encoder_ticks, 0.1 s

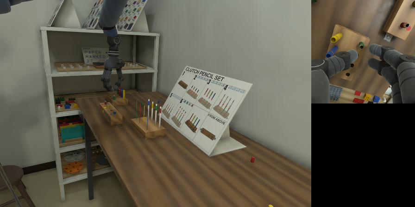R joints 110 -3 -118 87 -65 25 -10, 734 189 108, -6 -5 -100, -98 -16 6, 20, tips 0 -22 176, 15 21 178, -15 21 178. Torso joints 631. Base. Camera 178 -846 412, 62 72 -32, 77 -64 5
3305,2010,704,3034,1311,2331,1932,20,0,-22,176,15,21,178,-15,21,178,631,0,0,2048

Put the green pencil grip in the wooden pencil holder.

3297,2009,701,3033,1317,2319,1934,20,0,-21,176,15,21,179,-15,20,178,631,0,0,2048
